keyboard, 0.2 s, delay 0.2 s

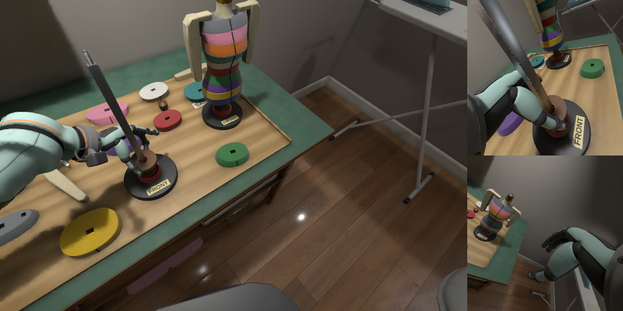R 286 44 311, -5 99 16, -32 -17 93, 51, tips 13 8 104, 18 71 105, 3 71 105. L -177 412 275, 42 90 -3, -15 4 -99, 71, tips 14 3 104, 19 -101 99, 1 -60 104. Base. Head -14 43. Camera 508, 5 82 56, 100 -6 0

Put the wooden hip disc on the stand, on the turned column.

L> a1 r1 x1 thumb 1 8 -1 middle -1 -6 2
